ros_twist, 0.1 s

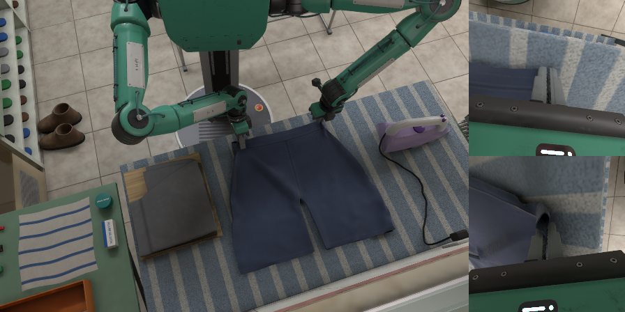R 398 70 840, 46 11 -88, -86 -20 -47, 4. L 309 380 839, -5 -1 -100, -23 97 0, 3. Base. Camera 934 19 2037, -38 2 -93, 6 100 -1

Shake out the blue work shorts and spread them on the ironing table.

right_twist: {linear: {x: 0.000, y: 0.000, z: 0.000}, angular: {x: 0.00, y: 0.00, z: 0.00}}
right_gripper: {position: 0.006}
left_twist: {linear: {x: 0.000, y: 0.000, z: 0.000}, angular: {x: 0.00, y: 0.00, z: 0.00}}
left_gripper: {position: 0.020}
cmd_vel: {linear: {x: 0.000, y: 0.000}, angular: {z: 0.00}}
